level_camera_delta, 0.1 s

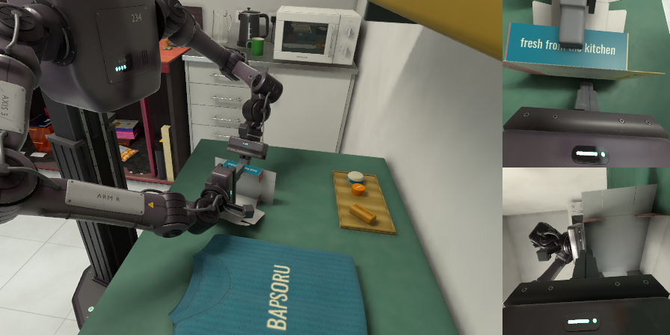R -12 459 715, 38 -1 92, 1 100 1, 0. L -10 530 768, -19 87 -46, -92 1 40, 0. Base. Camera 568, 2 53 84, 100 -4 0

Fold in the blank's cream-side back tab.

R500500500500500500500 L480478518 B500500500
